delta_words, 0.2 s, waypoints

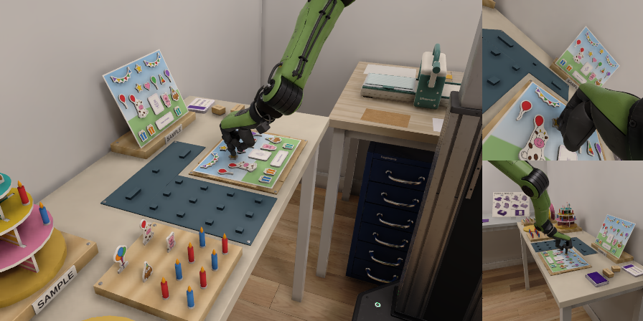R -20 499 891, -5 98 19, -87 -14 48, 0, tips 21 44 80, 17 48 124, 6 43 75, -10 40 66. Base. Camera 522, 0 51 86, 100 1 0

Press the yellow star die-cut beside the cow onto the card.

R down 2 tipaway 0t500500500i500500500m500500500r500500500 B500500500
